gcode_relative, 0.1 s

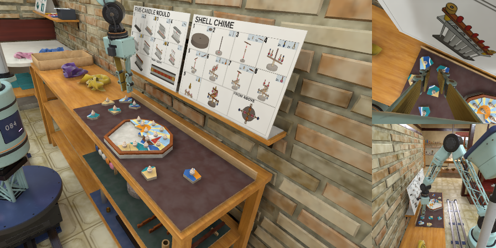R 616 212 108, 7 8 -99, 87 -49 2, 28. Base. Camera 975 -872 522, -4 88 -48, 99 8 7

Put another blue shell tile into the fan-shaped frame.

G91 G1 X-6.1 Y11.1 Z-5.8 A0.4 B0.1 C-1.7 S27.6
